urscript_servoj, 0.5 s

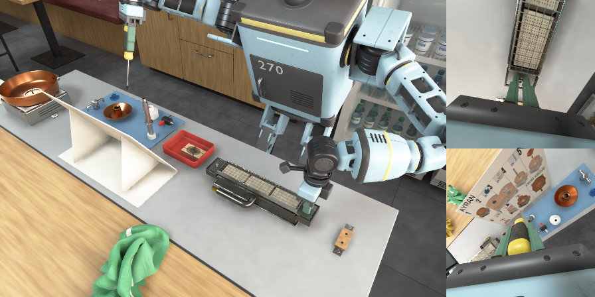R joints 145 83 -88 122 100 -101 -111, 394 -408 380, 32 1 -95, -46 -87 -17, 29. L joints 87 57 -81 119 -108 86 -28, 408 255 65, -1 0 -100, -100 1 1, 10. Torso joints 439. Base. Camera 1006 387 802, -60 -43 -67, -57 82 -1
servoj([2.5349, 1.4484, -1.5423, 2.1254, 1.7409, -1.7703, -1.9385]) # right
rq_move(188) # right
servoj([1.5117, 0.9862, -1.4117, 2.0826, -1.8917, 1.4987, -0.4901]) # left
rq_move(233) # left
set_torso([0.439])
set_base([0.000, 0.000, 0.0000])

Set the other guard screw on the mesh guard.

rq_move(254) # right
servoj([1.5064, 0.9957, -1.4121, 2.0900, -1.8959, 1.4938, -0.4919]) # left
rq_move(255) # left
